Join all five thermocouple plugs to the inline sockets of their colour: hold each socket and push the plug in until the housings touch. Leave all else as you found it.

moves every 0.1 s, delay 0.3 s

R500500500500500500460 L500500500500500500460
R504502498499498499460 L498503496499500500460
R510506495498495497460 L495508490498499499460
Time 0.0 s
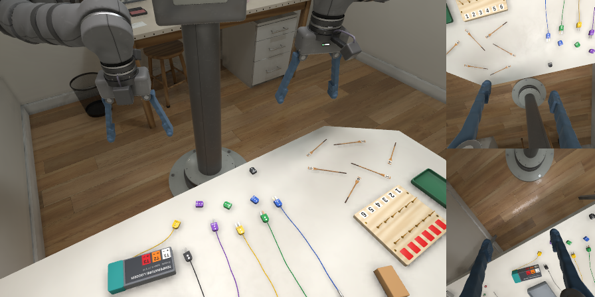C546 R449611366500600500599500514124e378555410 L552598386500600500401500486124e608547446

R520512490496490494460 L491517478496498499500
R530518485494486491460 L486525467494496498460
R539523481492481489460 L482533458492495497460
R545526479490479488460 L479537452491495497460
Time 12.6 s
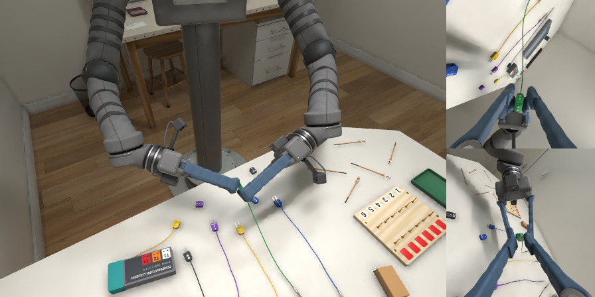C546 R506620334594523476507415447015e407604424 L510623330424530442507415447026e578601449

R500512503478496515500 L520507499502500495500
R500515504473494520500 L516507501503500491500
R499517504469492524500 L510508504504500487500
R499518505468490525500 L505508506505500484500
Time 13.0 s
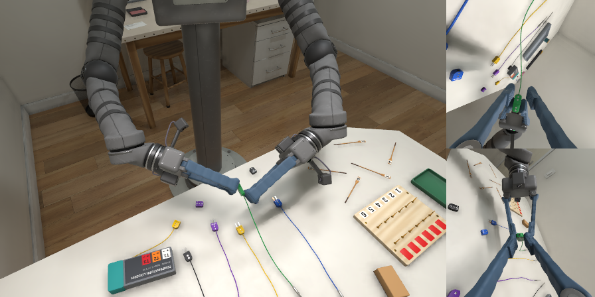C546 R506622335593527475514411457015e406604425 L514624329425532442505415447026e579601449

R498518505469488526500 L503509507507500482500
R499518505470486527500 L503510508508500481500
R499518504471485527500 L504511508508501480500
R499519504472484528500 L505511509508501479500
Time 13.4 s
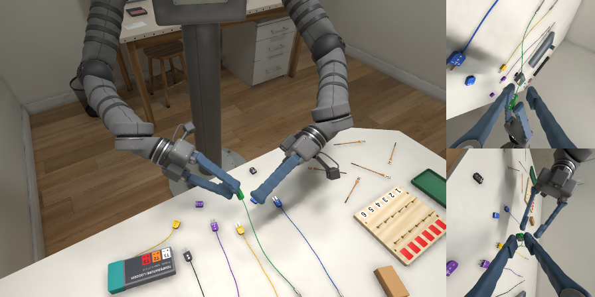C546 R506628336585543471543410494015e404603425 L518627331431546444492418443026e584596448

R498519505473482528500 L504511509509502478500
R499518505474481528500 L504511509510502477500
R498518505476479528500 L504512510511503477500
R499518504478479527500 L505513510511503477500
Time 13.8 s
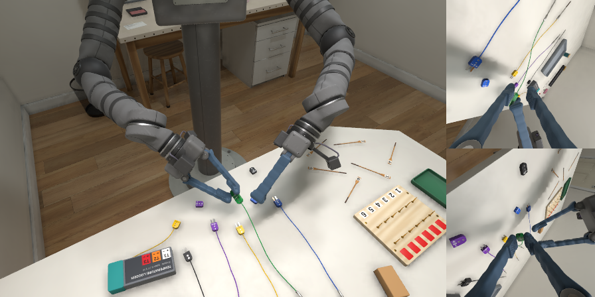C546 R506635338574559467567434534015e403601423 L519631334445566450473428436026e587588444

R499516504480479526500 L506513510512503477500
R499516504484481523500 L505512510512504478500
R499515503487484519500 L504510509511504479500
R499515502491489513500 L504509508510503482500
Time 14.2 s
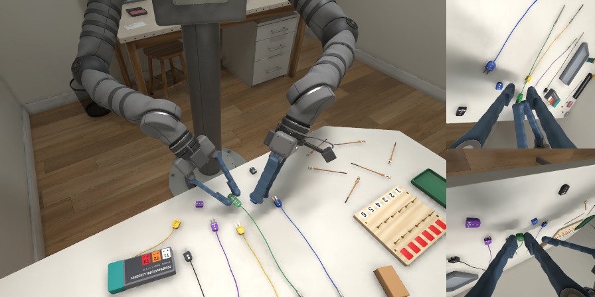C546 R505641340561572465570473566015e404598420 L521636337464585461453447429026e584581437

R499514501495494508500 L503507506508502485500
R499511501 L502504504506502490500
R500506501500499501500
hold
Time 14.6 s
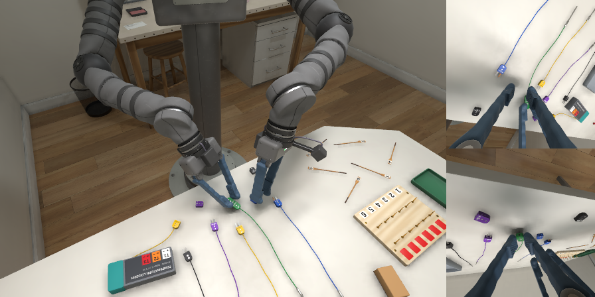C546 R505647340551578464560499580015e407595417 L522639340485595473440469426026e576575430

L500501501
R501501500
hold
hold
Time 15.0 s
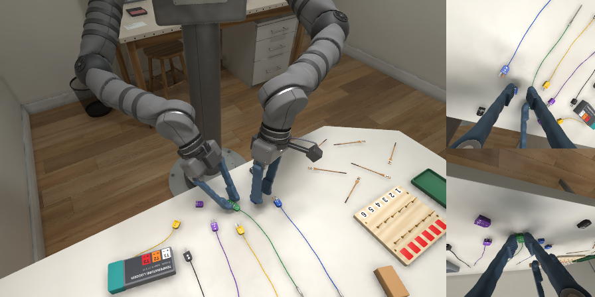C546 R505649341550579464559500581015e408596417 L523640341491597477437476426026e572573427

hold
hold
hold
hold
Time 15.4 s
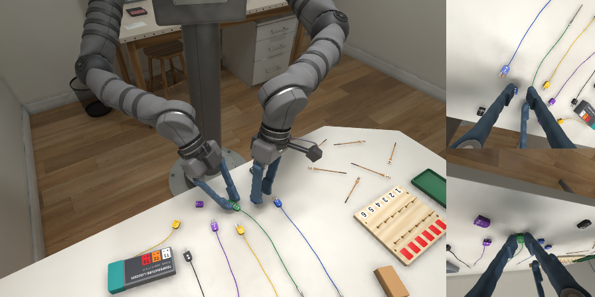C546 R505649341550579464559500581015e408596417 L523640341491597477437476426026e572573427

hold
hold
hold
hold
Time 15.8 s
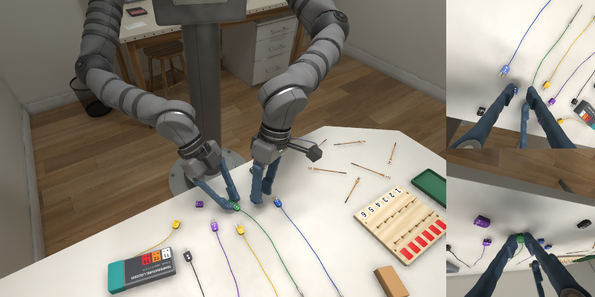C546 R505649341550579464559500581015e408596417 L523640341491597477437476426026e572573427

hold
R500500500500500500511
hold
hold
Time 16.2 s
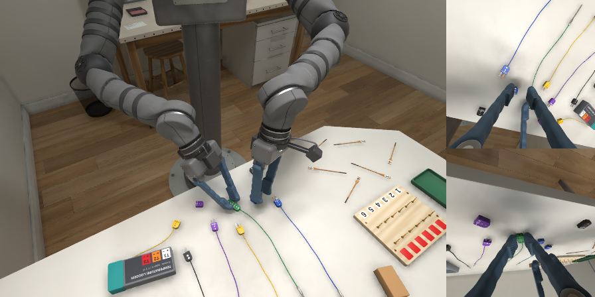C546 R505649341550579464559500581015e408596417 L523640341491597477437476426026e572573427

hold
hold
hold
hold
